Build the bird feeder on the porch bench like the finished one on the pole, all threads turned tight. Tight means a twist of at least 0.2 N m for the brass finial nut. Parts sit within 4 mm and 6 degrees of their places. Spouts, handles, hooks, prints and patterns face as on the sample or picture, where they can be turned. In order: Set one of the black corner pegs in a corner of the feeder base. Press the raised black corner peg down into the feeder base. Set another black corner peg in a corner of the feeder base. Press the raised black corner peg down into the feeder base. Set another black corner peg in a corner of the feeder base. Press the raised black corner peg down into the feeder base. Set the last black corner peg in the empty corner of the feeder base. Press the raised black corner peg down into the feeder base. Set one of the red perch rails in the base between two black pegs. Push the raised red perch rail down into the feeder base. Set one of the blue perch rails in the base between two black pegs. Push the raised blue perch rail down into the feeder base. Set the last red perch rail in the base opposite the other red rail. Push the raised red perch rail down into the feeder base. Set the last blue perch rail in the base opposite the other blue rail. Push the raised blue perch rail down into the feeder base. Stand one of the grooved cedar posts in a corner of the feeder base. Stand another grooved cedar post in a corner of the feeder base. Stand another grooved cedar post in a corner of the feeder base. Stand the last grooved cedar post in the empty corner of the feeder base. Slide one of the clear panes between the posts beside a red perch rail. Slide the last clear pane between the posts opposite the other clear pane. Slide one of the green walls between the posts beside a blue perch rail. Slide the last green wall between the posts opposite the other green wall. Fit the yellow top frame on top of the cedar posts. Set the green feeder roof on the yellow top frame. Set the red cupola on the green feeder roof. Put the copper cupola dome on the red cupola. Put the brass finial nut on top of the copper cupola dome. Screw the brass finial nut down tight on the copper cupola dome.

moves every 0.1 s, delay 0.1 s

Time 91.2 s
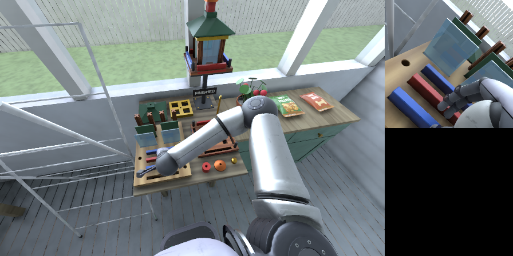C551 R466642316483598496480501598019t512524604i520555605m505555606r492534555e543565314 E485551

hold
hold
R499500500
hold
R500501500
R500500500
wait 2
R499507499
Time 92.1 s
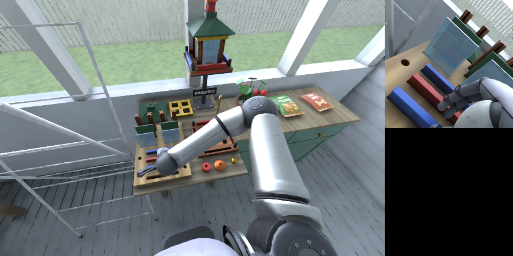C551 R466643316483598496480501598019t512524604i520555605m505555606r492534555e543565314 E485551

R499514499501500500500
R499519499
R499517500
R499512500
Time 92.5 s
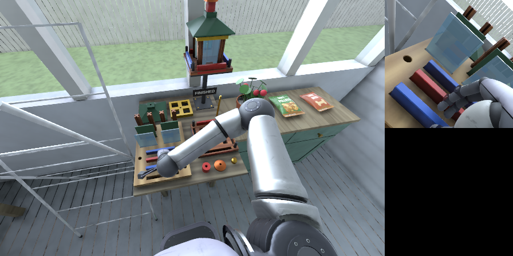C551 R466647316483598496480500598019t512524604i520555605m505555606r492534555e541568315 E485551

hold
hold
Rt500504500i500495500m500495500
Rm500494500
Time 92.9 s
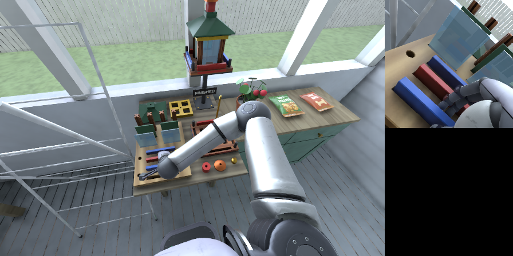C551 R465650316483598496480500598019t512524604i520555605m505555606r492534555e541570315 E485551

Rt500504500i500494500m500494500
Rt500504500i500494500m500494500
Rt500499500i500494500m500499499
Rt500503499i499498499m500497498
